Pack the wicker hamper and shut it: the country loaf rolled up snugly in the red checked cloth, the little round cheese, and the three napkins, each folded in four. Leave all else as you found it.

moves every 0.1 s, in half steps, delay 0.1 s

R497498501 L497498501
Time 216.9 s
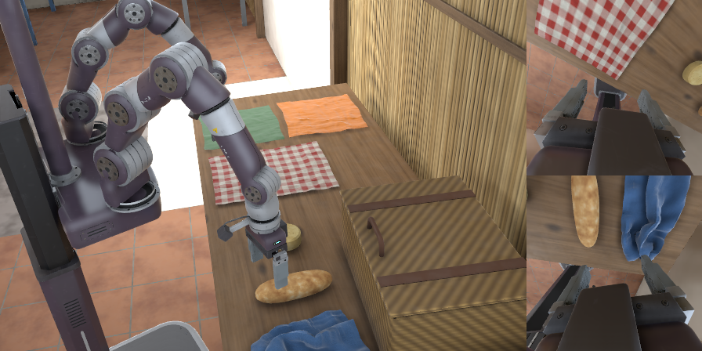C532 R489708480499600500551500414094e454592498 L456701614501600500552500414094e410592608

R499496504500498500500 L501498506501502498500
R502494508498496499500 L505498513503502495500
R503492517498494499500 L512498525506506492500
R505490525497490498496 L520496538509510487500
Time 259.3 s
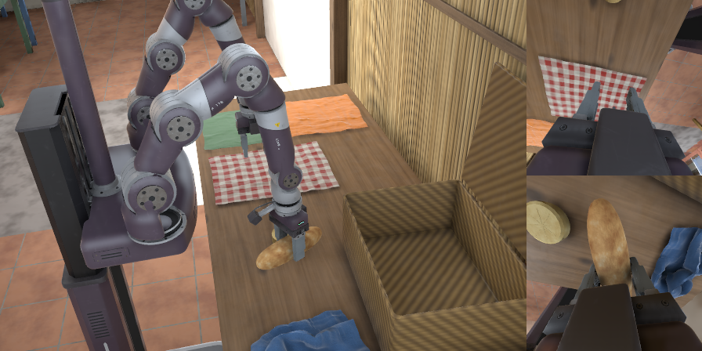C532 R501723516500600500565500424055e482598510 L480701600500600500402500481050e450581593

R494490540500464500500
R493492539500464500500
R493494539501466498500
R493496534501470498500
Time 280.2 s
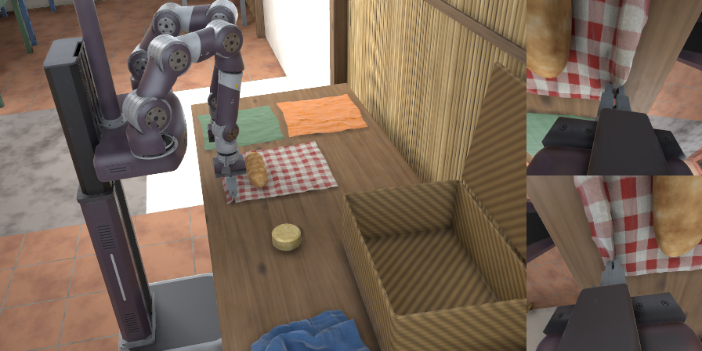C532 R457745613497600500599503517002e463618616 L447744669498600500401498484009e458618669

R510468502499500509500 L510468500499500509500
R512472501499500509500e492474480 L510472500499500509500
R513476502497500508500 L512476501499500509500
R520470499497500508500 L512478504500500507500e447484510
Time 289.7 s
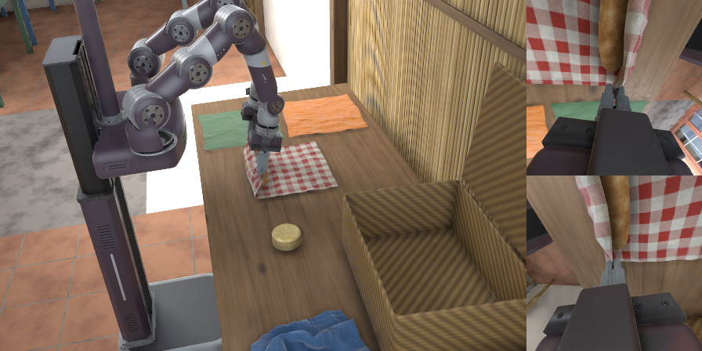C532 R481730618478597488596524515002e472608613 L472729673475597500405475483009e463608673

R518508503496500509500 L518508503500500510500
R519510504496500509500 L519510504500500510500
R518512503496500509500 L519512504500500510500
R516512501497500508500 L517510504499500509500
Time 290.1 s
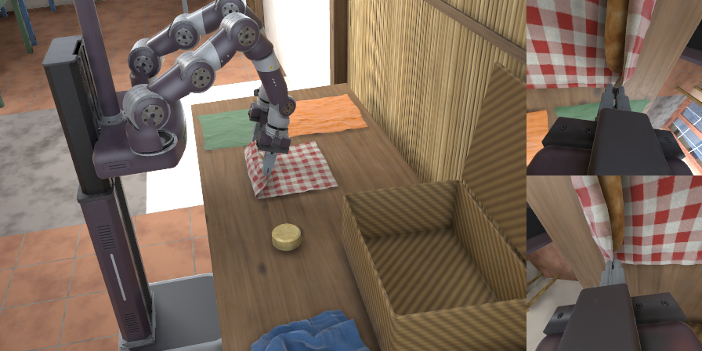C532 R486732619470594485594532514002e476615614 L477732674466594500407467483009e466615674

R513508502497500505500 L510508502501500506500
R508504503498500503500 L506506502501500503500
L503502499
L500500500500500500500
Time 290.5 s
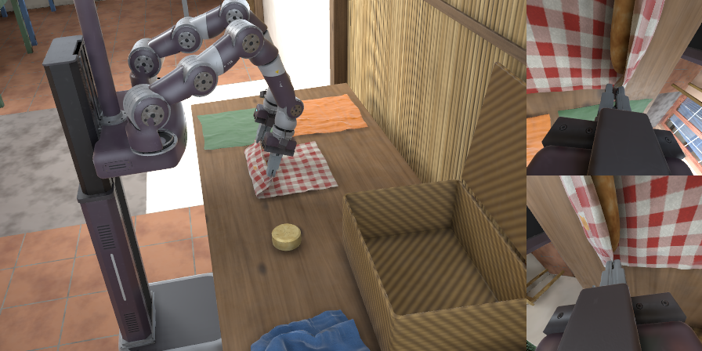C532 R488734619467593483593535514002e477619614 L479733674463593500408463484009e468619674

hold
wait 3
R501498498
hold
hold
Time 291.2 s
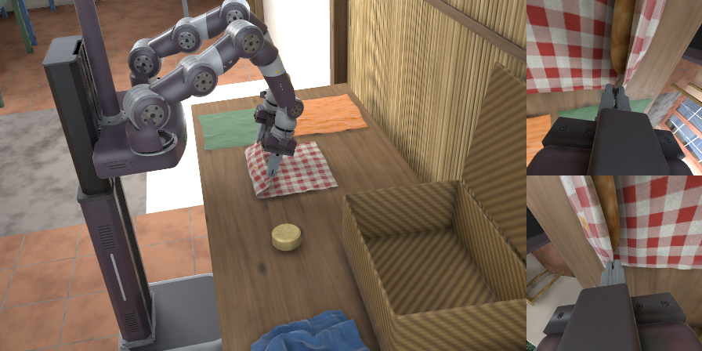C532 R488734619467593483593535513002e477619614 L479734674463593500408463483009e468619674

hold
R502500501 L500500500
R504502501 L504502501
R510504500 L510504502
R516506499 L515506503
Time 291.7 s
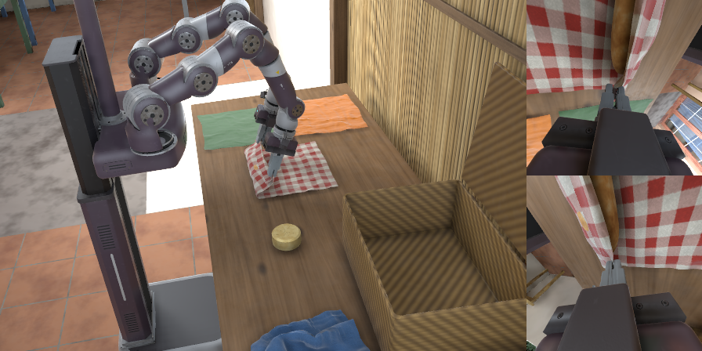C532 R489734619467593483593535513002e478620614 L480734675463593500408463483009e468620674

R519508501502500501500 L517508504
R518510503 L517510504
R516512501 L515510503
R513512502 L513512502498500499500
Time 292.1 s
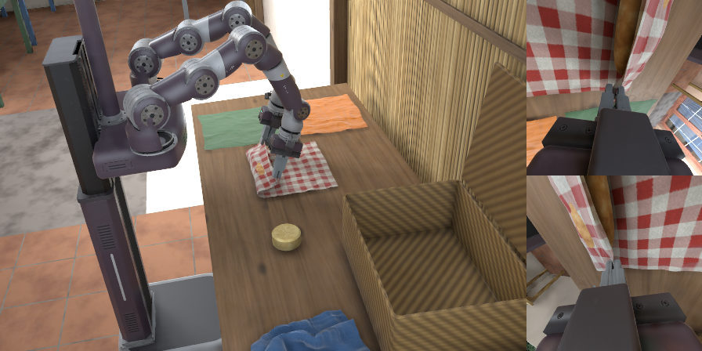C532 R493737620466593484592536514002e480624613 L484736675463593500409463483009e470624675

R513514502 L513514502
R513514502501502498500 L512516504
R512516501 L510516502
R509514501 L509516501
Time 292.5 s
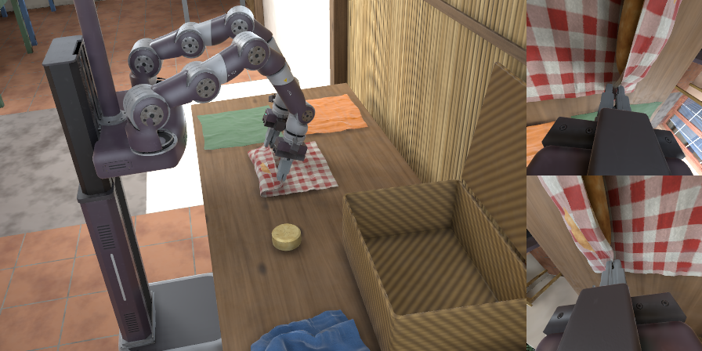C532 R496740620466593484593536513002e481628613 L487740676463593499409463484009e471629676

R504512501 L507512500
R504508501 L504506501
L502502501
hold
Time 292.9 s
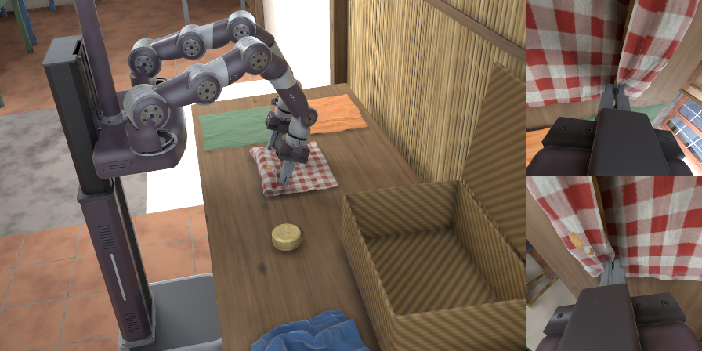C532 R498742621466593485593536513002e482631613 L489742676463593499408463484009e472631676

hold
hold
R498500499500498500510 L498500499500500500505
R501500498 L500500500502500501510
R503500499 L502500501502500501503
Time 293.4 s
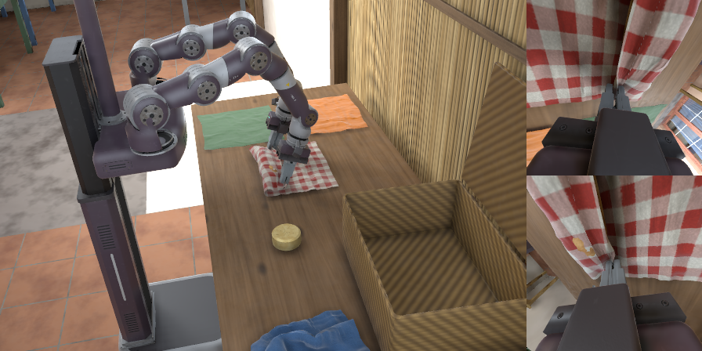C532 R498743621466593485592536514012e482631613 L489742676463593498409463484019e472632676

R504498501500500500511 L504498501500500500504
R504498501 L504498501
R507498500500500500509 L506498502500500500515
R510498502 L509498501
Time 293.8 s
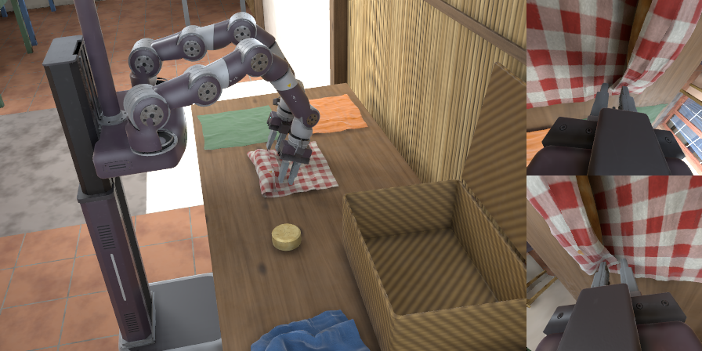C532 R500743621466593485592536514032e482632613 L490742677462593499409463484032e472632676

R512498504500500500506 L510498502499500497507
R516498501502500497500 L516498501
R520496502503500495505 L522496503499500494504
R529492503504500491500 L528494505501500491500
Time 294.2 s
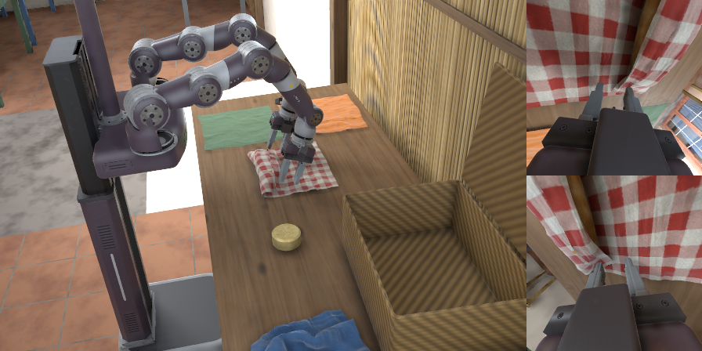C532 R502743621467593485593535514038e483633613 L493742677463593498408464484038e472633676

R535492505505500489500 L533492506501500488503
R535490505505502489500 L534490504500500486500
R531488504505502489505 L534488504500500486503
R531486504506500487500 L531486504500500486500
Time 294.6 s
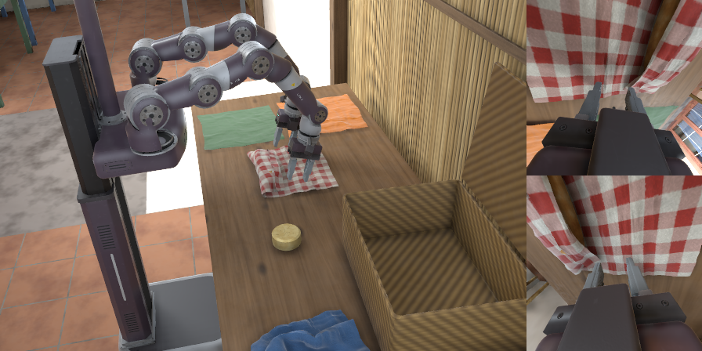C532 R511741623474596489595528514048e483633611 L501741678472596499405472484049e472632677

R531484504507500486500 L531484504500500486500
R529484503506500485500 L531484504500500486500
R528484502505500486500 L531486504501500484500
R528488502505500486500 L529490503500500486500
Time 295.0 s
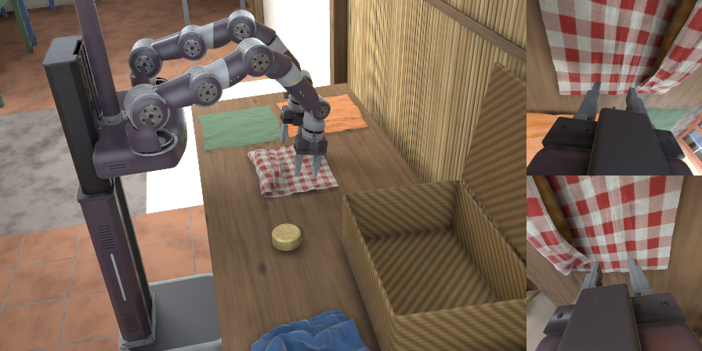C532 R517738623483598493597518515048e483630610 L507738679481598499403481484048e472630677

R528494502505500486500 L529494503502500487500
R529500503506500487500 L532500503502500487500
R529504503505500489500 L534506504499500487500
R528506502504500488500 L534510504499500487500
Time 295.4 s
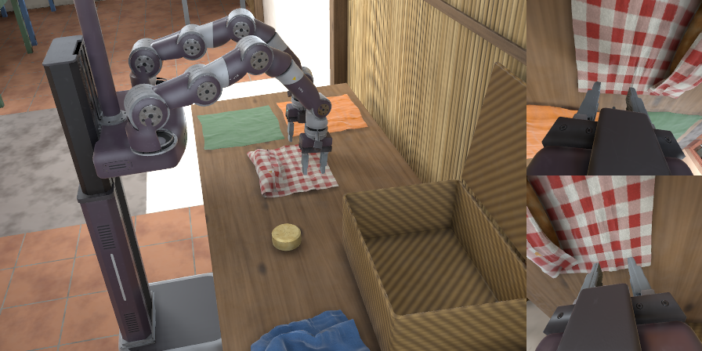C532 R523737624492600497598509516048e483629609 L514737680491600500402491483048e471630678

R525508503502500490500 L529510503501500488500
R519506501503500492500 L522506500501500491500
R512504501502500494500 L514504500502500494500
R504500501 L507502500501500496500
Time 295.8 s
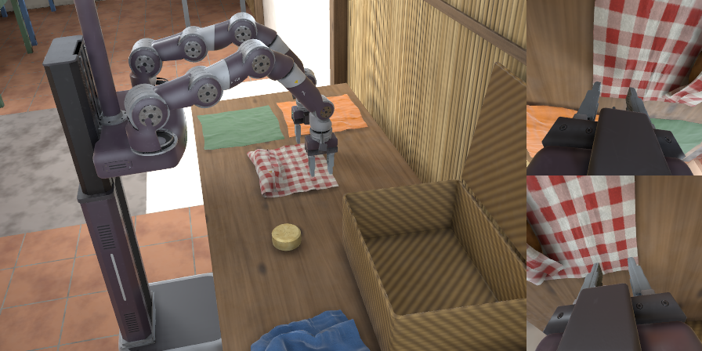C532 R529739625499600499599501516048e484631608 L521739681498600500401498483048e472633678

R500498500501500498500
hold
hold
R500500500
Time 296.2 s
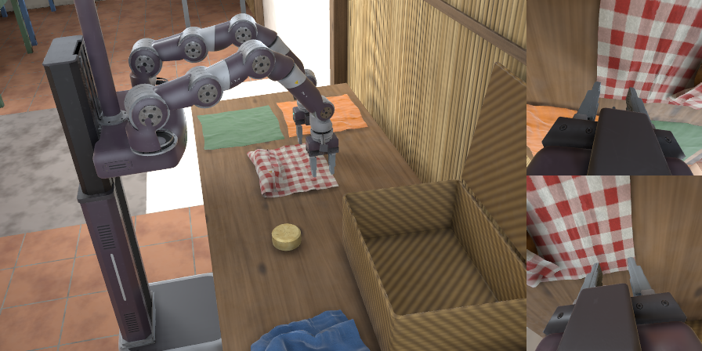C532 R530740625500600500599500516048e484631608 L522740681500600500401500483048e472634678

R502502501500500500492 L500502500500500500492
R506506502 L504506501
R508508503500500500485 L507508500500500500493
R508510503 L508508498
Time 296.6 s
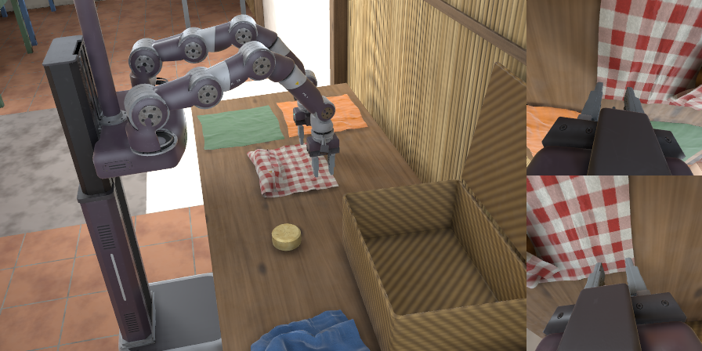C532 R531741625500600500599500516033e485634608 L523741682500600500401500483032e473636678

R509512504501500498495 L508510498500500500496
R509514501 L509510501
R507512500 L506512502
R504512501 L504512501
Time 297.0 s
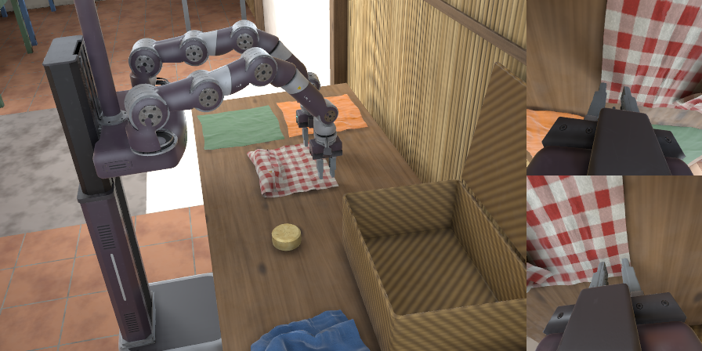C532 R534744626500600500599500516028e485638608 L525743682500600500401500483029e473641678

R503512502 L501512498
R502514501 L500512500
R500514500 L500514500
R498510499 L500512500
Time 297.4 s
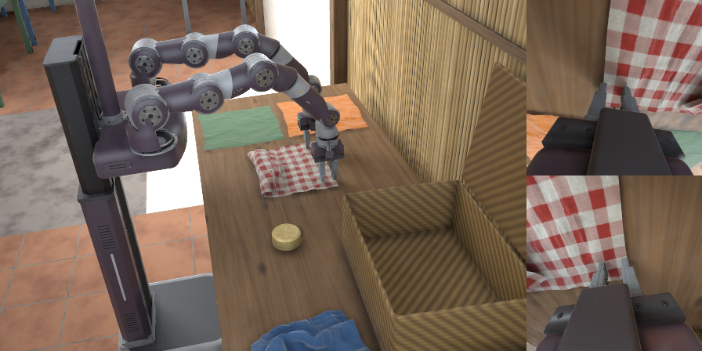C532 R534747626500600500599500516028e486642608 L526747682500600500401500483029e474644678

R498506499 L498506499
L496504499
R498500499
hold
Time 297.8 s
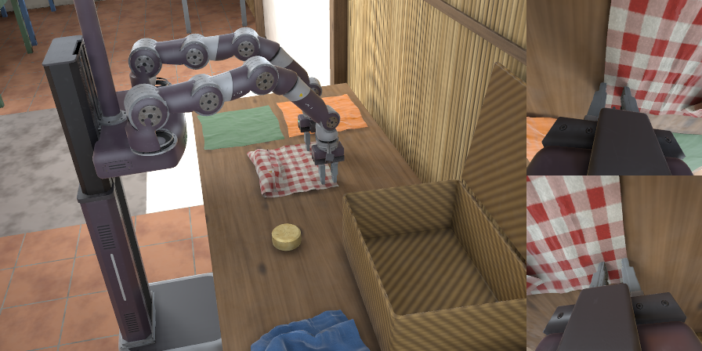C532 R534749626501600500599499516028e486643608 L526748682500600500401500483029e474645678

hold
R497500501500500500495 L494504498500500500495
R496500499500500500491 L493502500500500500490
R494498498 L491502499
R494498498500500500495 L490502498501500503495
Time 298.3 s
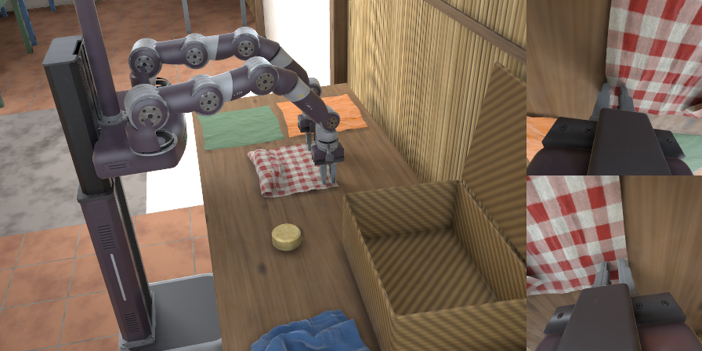C532 R534749626501600500599499516019e486643608 L526748682501600500401501483019e474644678

R493498500 L490502498
R491498499500500500495 L491502499500500500495
L490502500
R494498498 L488502499500500500497
